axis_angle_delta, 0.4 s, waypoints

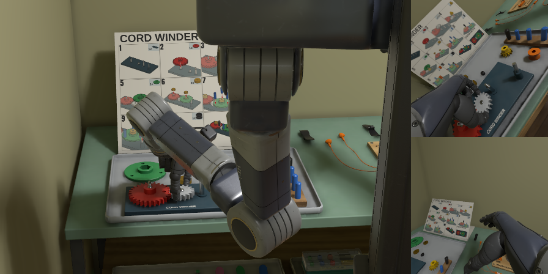R 567 -12 1089, 16 68 -72, 92 15 35, 96, tips 15 -12 123, 21 106 124, 4 106 125, -13 107 122, -28 104 102. L 460 393 836, 1 -1 -100, -99 13 -1, 28, tips 14 -17 124, 15 -75 126, 6 -45 62, -11 -43 56, -22 -42 51. Base. Camera -781 150 1499, 91 14 -40, 15 -99 -1

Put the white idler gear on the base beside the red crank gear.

right position: 0.0 0.0 0.0; rotation: 0.37 -0.93 -0.03 0.1
left position: 0.0 0.0 0.0; gripper: 3.9; thumb: 0.0 0.9 0.0; index: 0.0 -1.0 0.0; middle: 0.0 0.1 0.3; ring: 0.0 0.1 0.2; little: 0.1 0.0 0.0
base: 0.0 0.0 0.0
